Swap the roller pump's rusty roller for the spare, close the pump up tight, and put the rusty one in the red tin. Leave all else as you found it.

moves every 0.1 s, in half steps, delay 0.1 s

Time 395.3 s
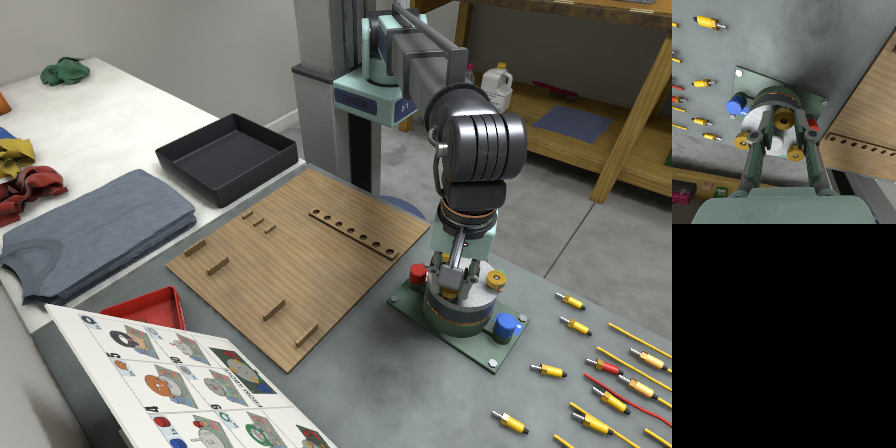C543 R534615339500600500410500543026e534562363

R500500500500644500500
R500500500499644502500
R500500500499644502500
R498500499499642502500
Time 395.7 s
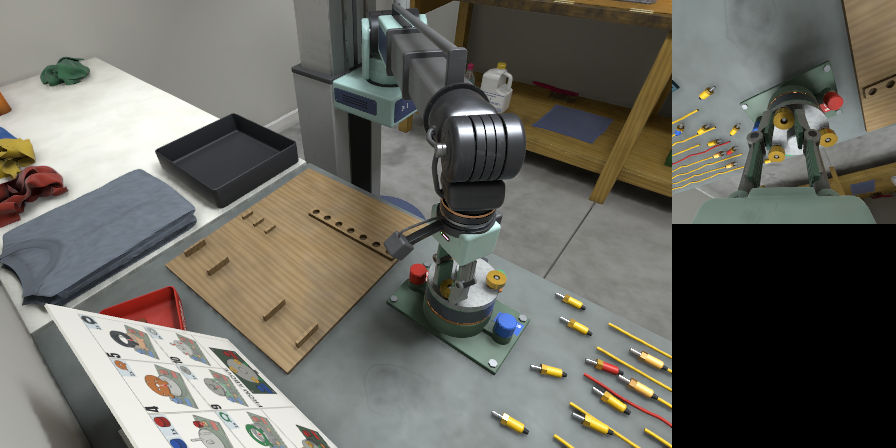C543 R534615339500600501470500595026e534562363

R498500499500644500500
R498500499500644500500
R498500499499644502500
R498500499499642502500
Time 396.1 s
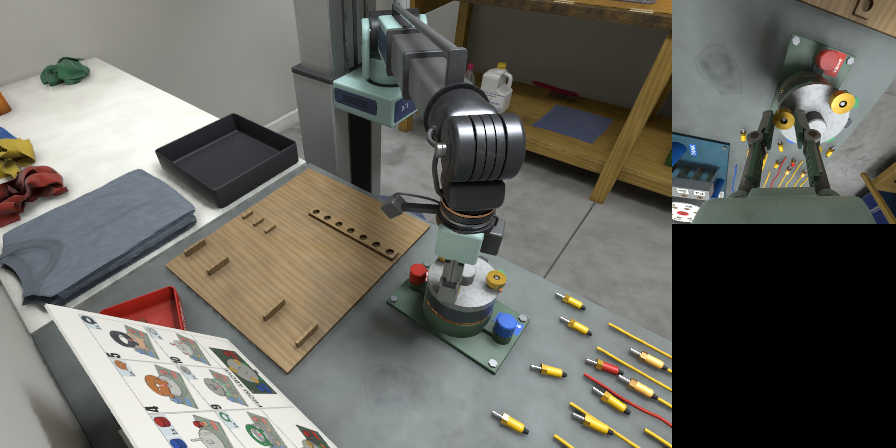C543 R534615339500600501549499587026e534562363

R498500499499642502500
R499500497499644502500
R499500497499644502500
R499500497499644502500
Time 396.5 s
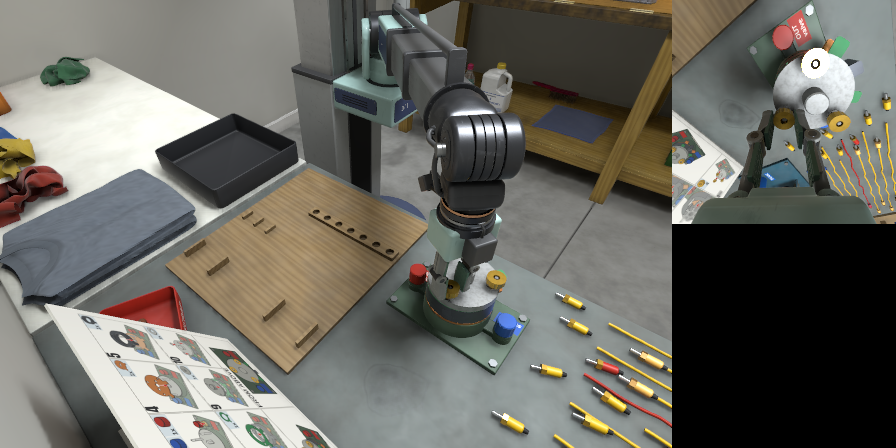C543 R534615339500600500597500523026e534562364

R498500499499644502500
R498500499499644502500
R498500499501644503500
R498500499501636503510
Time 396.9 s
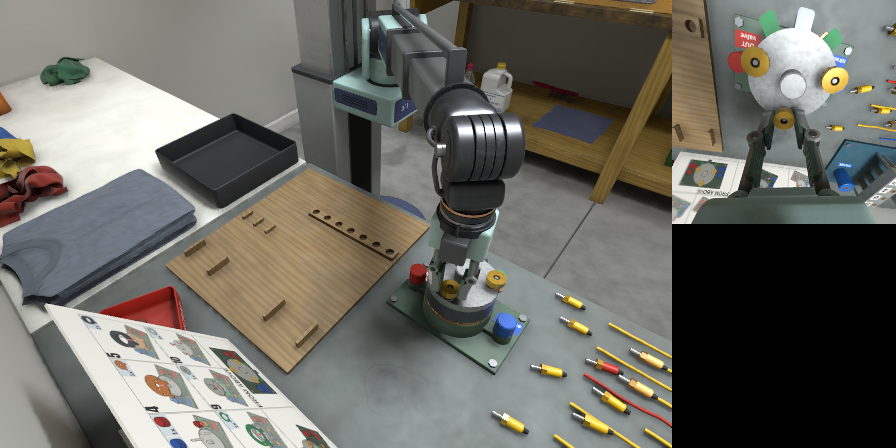C543 R534615339500600500583500444026e534562364

R498500499501596503509
R498500499500552500500
R500500500500518500500
hold
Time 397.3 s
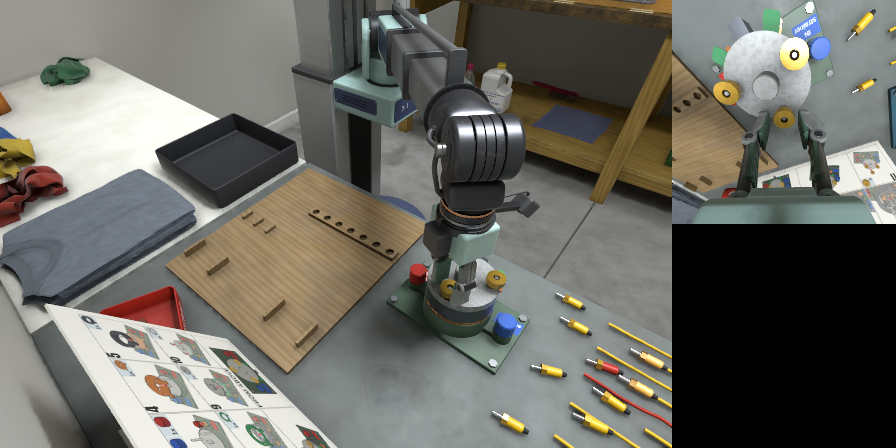C543 R534615339500600500535500406035e534562363

R500498500
R500494500500492500500
R500492500500454500500
R500492500500410500500
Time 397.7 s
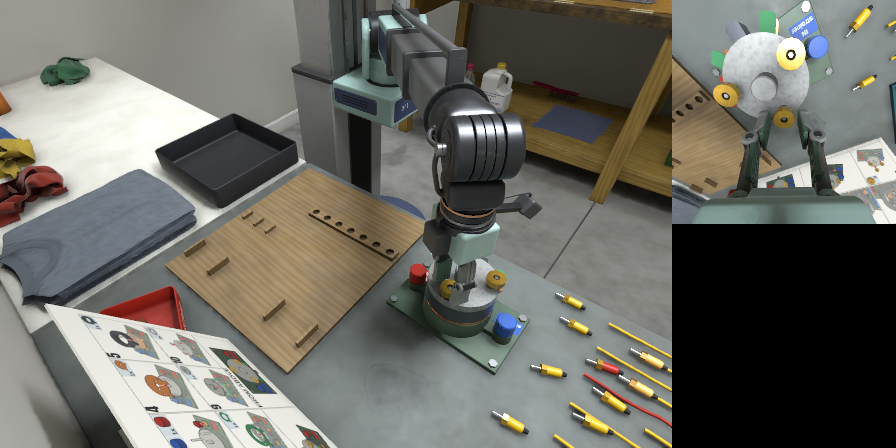C543 R534614339500600500534500406035e534561363

R500494500500376500500
R500494500500362500500
R500494500500358500500
R500494500500358500500
